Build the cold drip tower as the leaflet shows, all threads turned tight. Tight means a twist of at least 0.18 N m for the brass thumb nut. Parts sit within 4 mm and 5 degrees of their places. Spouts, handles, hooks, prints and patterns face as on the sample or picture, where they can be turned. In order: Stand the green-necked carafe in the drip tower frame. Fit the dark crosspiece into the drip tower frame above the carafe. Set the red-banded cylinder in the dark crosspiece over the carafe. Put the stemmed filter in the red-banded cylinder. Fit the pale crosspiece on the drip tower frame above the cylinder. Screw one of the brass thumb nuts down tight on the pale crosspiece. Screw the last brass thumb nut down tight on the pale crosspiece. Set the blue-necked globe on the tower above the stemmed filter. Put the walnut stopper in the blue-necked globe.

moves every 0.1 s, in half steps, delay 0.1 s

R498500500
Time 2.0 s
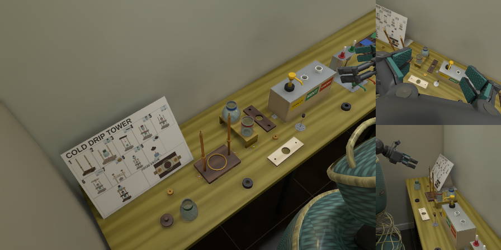C550 R609662435435552555566502575112e749659349

B499500505
B498500518
B497500536
R494500501 B495500552
B493500562
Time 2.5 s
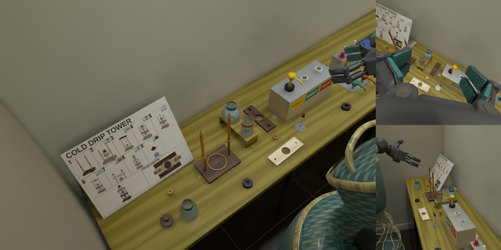C550 R598662435431552551560502580112e746659357

B493500566
B494500564
B494500557
B495500544
B497500528
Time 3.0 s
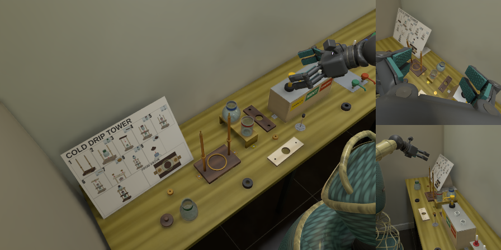C550 R566662432422552534541502591112e728659390

hold
R504500501
hold
hold
hold
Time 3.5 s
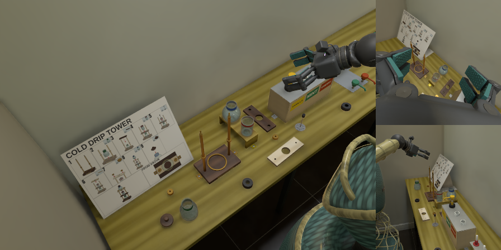C550 R562662431421552531538502593112e723659396

hold
hold
R484510491
R464524481500498498500
R441540471500496498500
R427552462500494498500
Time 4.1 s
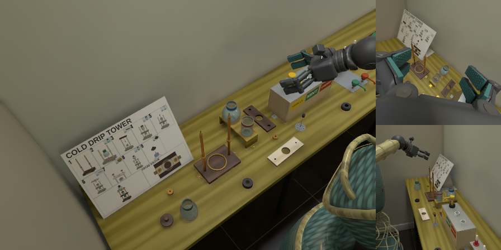C550 R559664429421553531537502593112e721657397

R420558457500492498500
R418558455499492496500
R418558455499494496500
R418558455499492496500
R418558455499492496500e405452537
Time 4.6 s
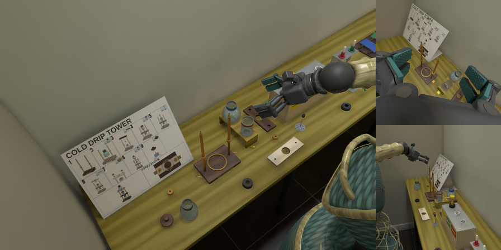C550 R538679418421555526532502595112e703641404

R418558457499492496500e402458538
R420560457499490496500e397462537
R421560453499490496500e393470538
R425562450499490496500
R429566449499490496500
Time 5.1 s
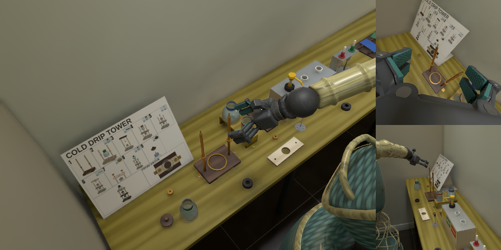C550 R516695406421558519524501597112e676630413

R432568446499490496500
R438568443499490496500
R441570440500492498500
R443570440500492498500
R443572440500494498500
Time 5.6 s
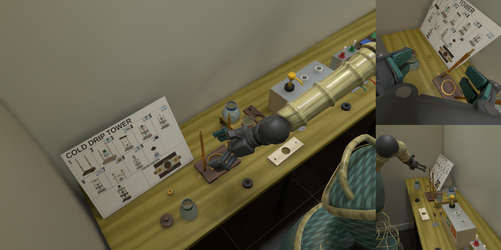C550 R498713391422562512516501599112e646631425

R443572440502494500500
R445572438502494500500
R447572441500494498500
R453566450
R461558459500496500500
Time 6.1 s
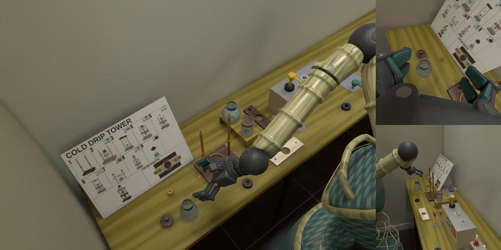C550 R483733375423563508511500599112e614644435

R474542473
R485526485
R493514493
R496508499
R498504500
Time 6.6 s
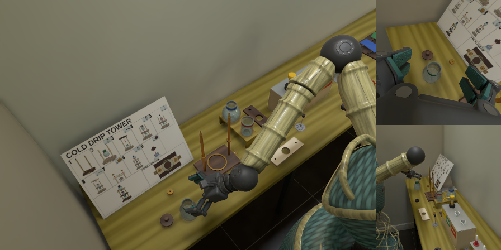C550 R476743368423563507509500600112e600654437

hold
hold
hold
R489512498
R479526496
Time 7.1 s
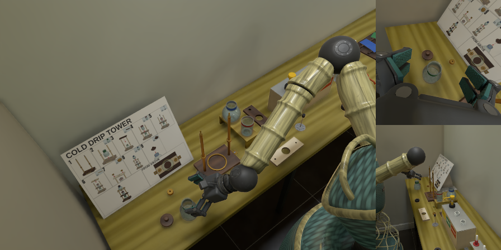C550 R476744368423563507509500600112e599654438

R477538496
R481542498
R486538501
R488534502
R492520500
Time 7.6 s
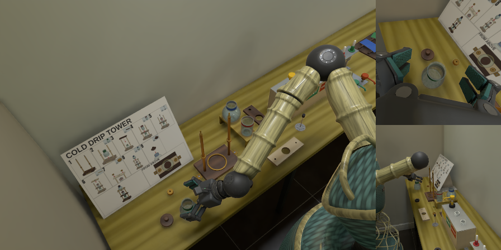C550 R470754368423563507509500600112e592663440

hold
hold
hold
hold
R500500500500500500460
R500500500500500500460
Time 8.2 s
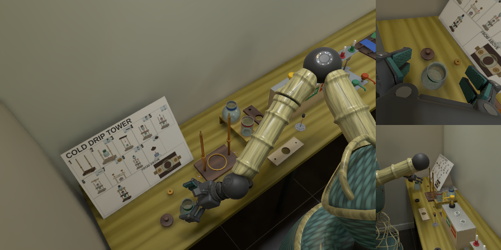C550 R470755368423563507509500600112e590666440

R500500500500500500460
R500500500500500500460
R500500500500500500460
R500498500500500500475
hold
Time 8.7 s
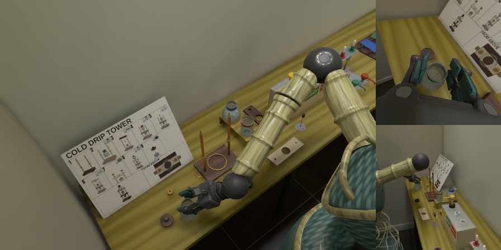C550 R470755368423563507509500600042e590666440

R500500500
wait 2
R500486500500500500490
R505474503500502500500
R520468518500510500500
R538470535500518500500
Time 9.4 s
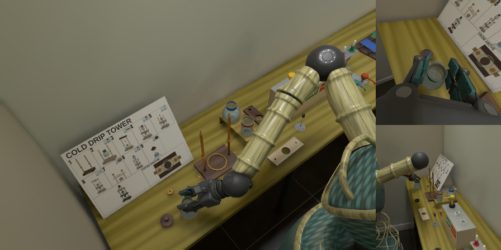C550 R471752369423563508511500599042e591663440

R555474552500526500500
R566476566500532500500
R571478571500536500500
R572478575500536498500
R569480578502534498500
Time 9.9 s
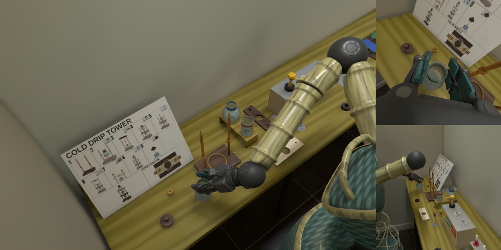C550 R487745385427563528537501593041e608658441

R567480578502530500500
R561480580500530500500
R555480579500530500500
R540486567502530498500
R525492554502532498500
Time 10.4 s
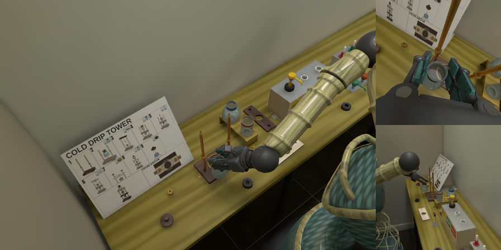C550 R503740406438563547561501580041e628655441

R509498545502534500500
R498504541500532500500
R486512540500526500500
R479514537500520500500
R481512528502512500500
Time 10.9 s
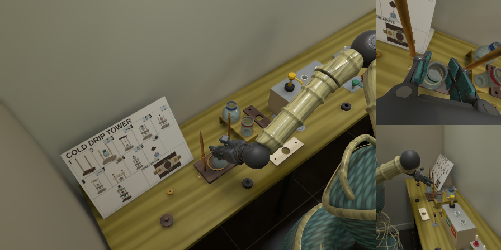C550 R504741418453563561579501561041e624654441

R485510519
R492506512
R495504507
R496500503
hold
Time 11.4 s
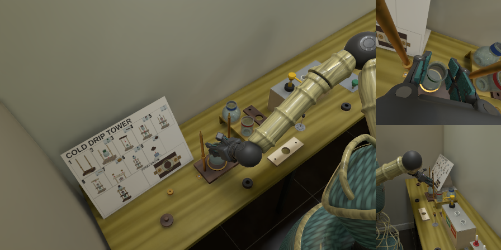C550 R501743422455563563581500558041e620655441

R500498500
hold
hold
hold
R500512500
R500526500
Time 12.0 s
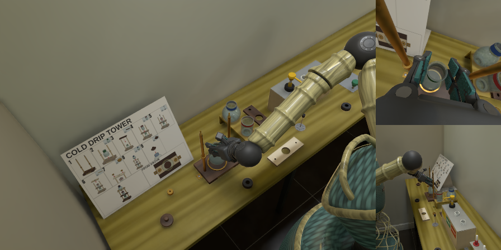C550 R501743422455563563581500558041e620655441

R498534500
R498534500
R500526500
R500516498
hold
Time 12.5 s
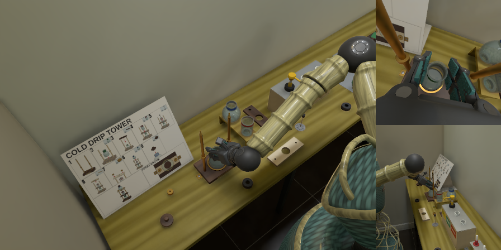C550 R501751423455563564582500558041e617660443

R500504498
hold
hold
R500500500
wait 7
R500500500500500500519
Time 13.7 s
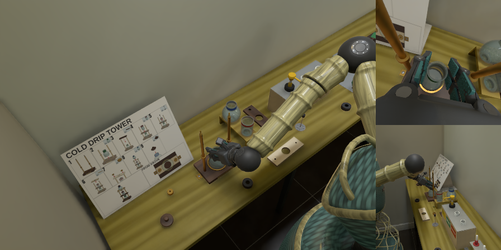C550 R501751423455563563581500558041e617661444

hold
hold
hold
hold
hold
R506490491
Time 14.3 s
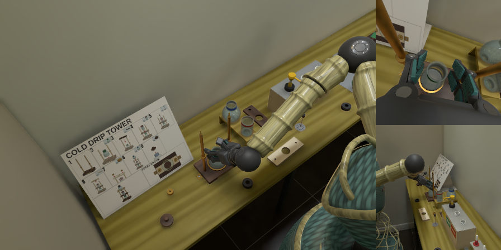C550 R501751423455563563581500558061e617661444

R512478479
R520464465
R528456458
R541446459502502500500
R552440465502502502500
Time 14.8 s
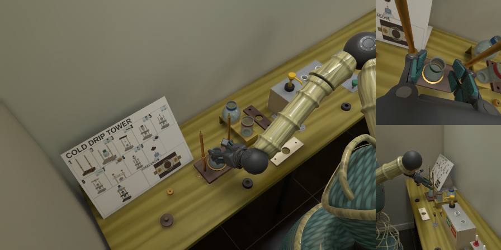C550 R506743415455563563581500558061e619655441

R558436484502500502500
R561436510504500501500
R564438536
R566442554503502504500
R568454566503502504500
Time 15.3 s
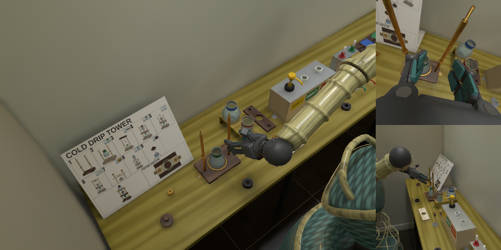C550 R522726417454560566582500558061e641646436

R569468572504500501500
R568486576504500501500
R568504576505500503500
R570526574
R567542568502502502500
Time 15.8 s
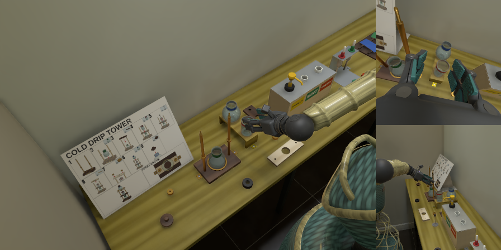C550 R541722437452556568582500558061e676653430

R561554561503502504500
R558564556
R555574552504500501500e567582491
R551578549504500501500
R548584545
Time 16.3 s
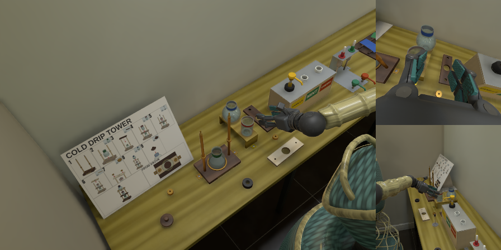C550 R558739453452554569582500557061e698673427

R543582540502500502500
R534576536
R522568530
R512548520500502502500
R504530511
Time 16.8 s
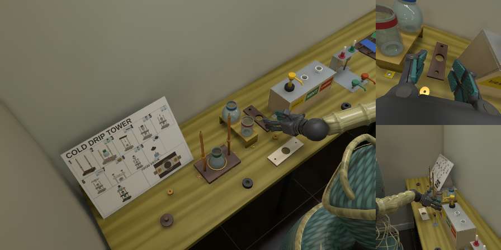C550 R567759463452552570582500557061e708689425

R499516506
R497506505
hold
R500500500
hold
hold
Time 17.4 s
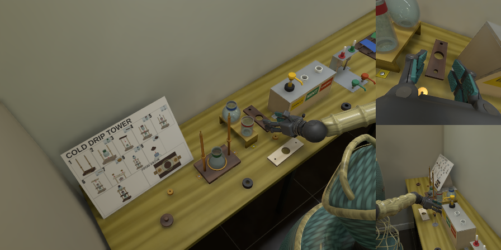C550 R567762465452552570583500556061e708692426

hold
R498500498502500500511
hold
hold
R500498500
R499508504
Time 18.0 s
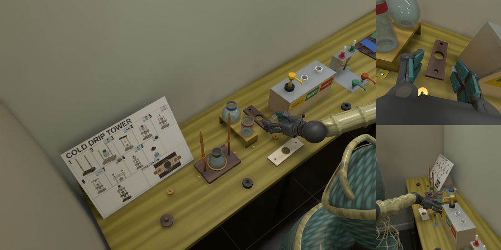C550 R567763464452552571583500556072e707692426

R495526515
R490538520
R490540520
R492528512
R495512505
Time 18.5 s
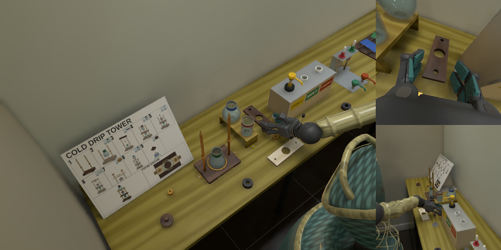C550 R565770469452552571583500556072e704695429

hold
hold
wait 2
R500500500500500500460
R500500500500500500460
R500500500500500500460
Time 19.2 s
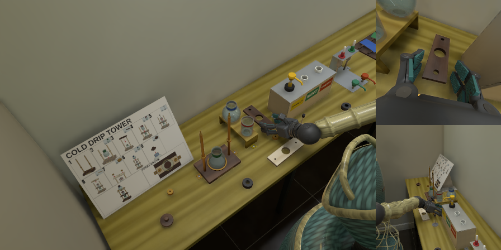C550 R565771469452551571583500556070e704696429

R500500498500500500460
R500498498500500500490
R498498500500500500490
R498500500500500500490
hold
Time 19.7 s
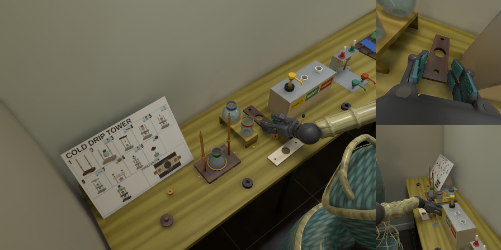C550 R565771469452552571583500556054e704696429

hold
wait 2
R500478500
R498456498500498500500
R491426496500492500500
R485406495502488500500
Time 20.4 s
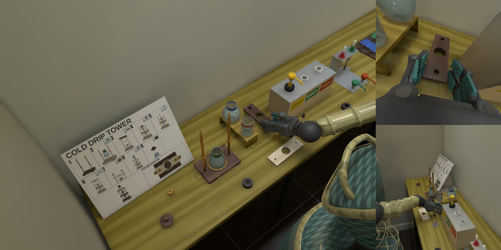C550 R565767469451552570582500557054e704693428

R480394494502484500500
R478392492500482500500
R476390491500480500500
R475390489500478502500
R473392485500476502500e510444467
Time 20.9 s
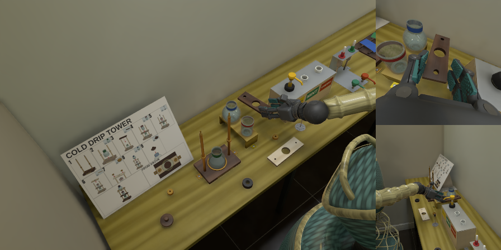C550 R560740467442552562573499569054e708678421

R470394484500474500500e506444470
R468396482500472500500e498436470
R465400476500468500500
R464414473500466502500
R465428470500466502500e491462484
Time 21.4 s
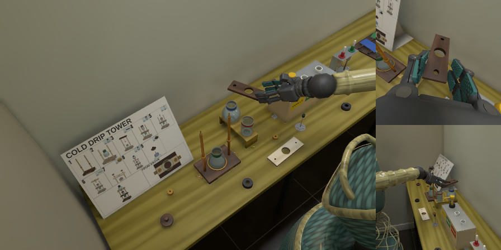C550 R552712462428552545553500585054e709660412

R466446472500466502500e496508509
R468460474500464500500e499536525
R472474473500462500500
R474480473500460502500
R475484476498460502500
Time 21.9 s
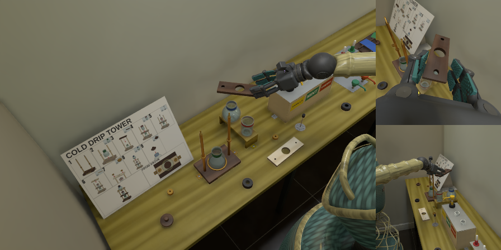C550 R543698454417552519522499597054e707661414

R480486480498462502500
R482490479500462500500
R482492481500460500500
R482492483498460500500
R483494485498462500500
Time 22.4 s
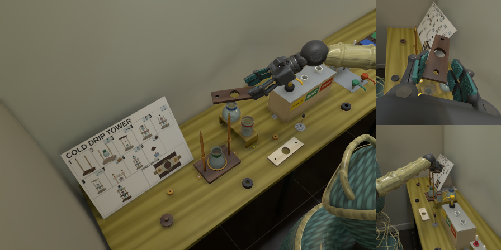C550 R538693448415552489486499599054e702674425

R485494487500462500500
R485496487500462500500
R487502488500466500500
R490506490500470500500
R492508491500478500500
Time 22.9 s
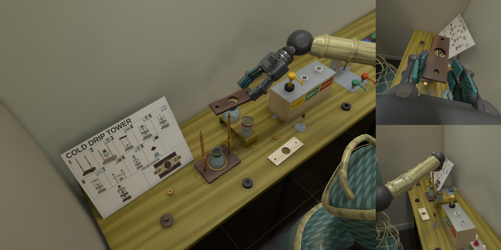C550 R534692445425552460453500588054e691681434

R493510495498486500500
R498508498
R500508498500498500500
hold
hold
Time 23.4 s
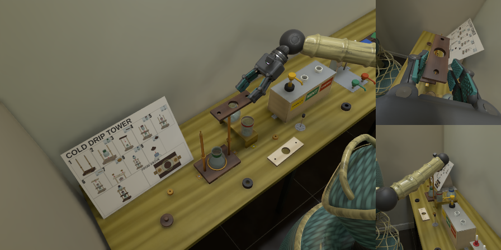C550 R533694444430552451443500582054e686684438

hold
hold
hold
R485502489
R469506478
R450510463e466486513
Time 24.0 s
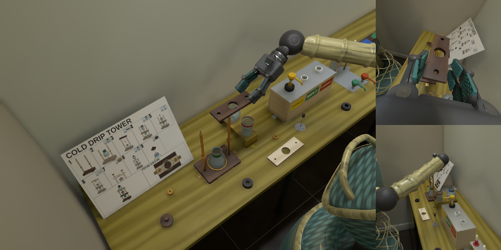C550 R532695443430552451443500582054e686684438

R438510455e458480515
R440508453502500500500
R449510461
R469514476
R485520489
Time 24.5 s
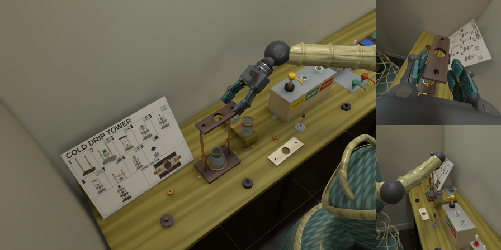C550 R518697432430553451443500582054e675679441

R495520497
R498516498
R500512498
R500508500
R500502500
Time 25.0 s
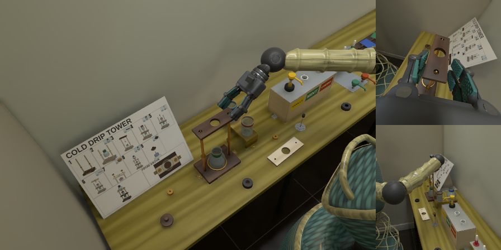C550 R516702431430553452443500582054e674681442

hold
hold
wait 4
R500502500
R502506500
R502508500
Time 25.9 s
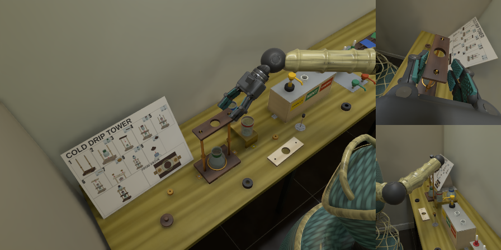C550 R516703431430553452443500582054e674681442

R500508500
hold
hold
hold
R500520500
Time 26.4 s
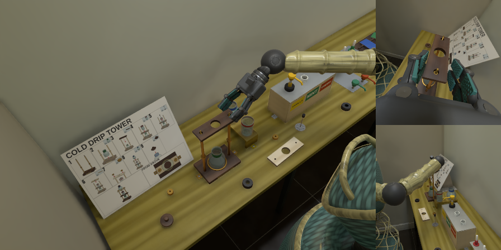C550 R516704431430553452443500582054e674682443

R500542500
R500558500
R500562500
R500566500
R500566500
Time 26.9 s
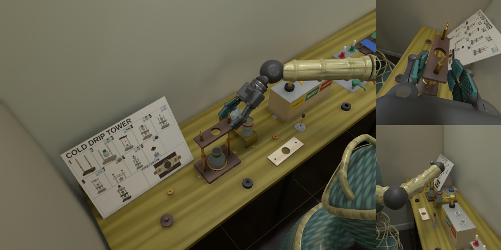C550 R516717431430552451443500582054e675688444

R500568500e501522504
R500566500e501522504
R500562500
R500556500
R500540500
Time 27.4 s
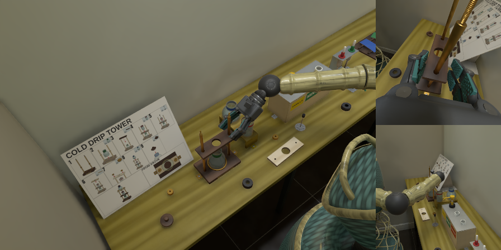C550 R516735431430552451443500582054e675695445

R500524500
hold
R500502500
hold
hold
R500500500
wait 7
R500500500500500500518
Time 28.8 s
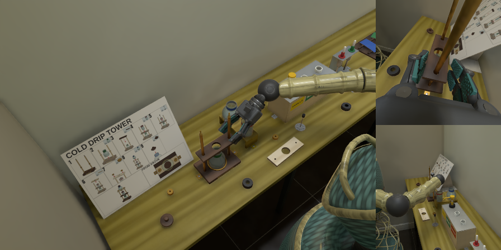C550 R516739431430553451443500582054e674698446

hold
hold
hold
hold
hold
R509490506
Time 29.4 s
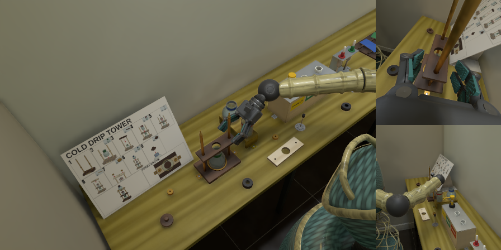C550 R516739431430552451443500582073e675698445

R521480514502502500500
R528476519502506500500
R529478521500510498500
R532480526502520498500
R535484532501528496500
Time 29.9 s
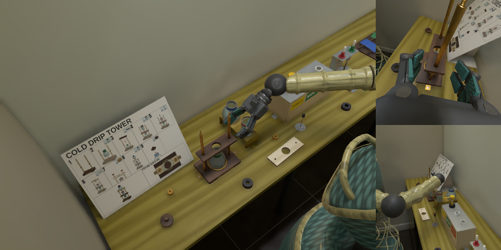C550 R522735436428553456448500585073e680696443

R537486531503534495500
R532490528503536493500
R527492525503536493500
R527498523501536494500
R530504527500536492500
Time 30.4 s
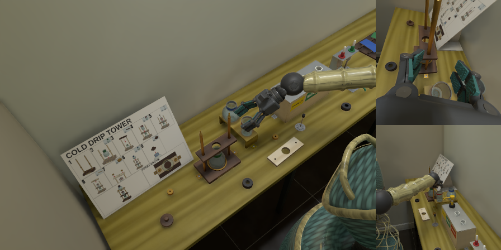C550 R531732444420558482477499597073e693685434

R532508528500534492500
R530510529500530492500
R527512525501526494500
R520510518501518494500
R510510510501510496500
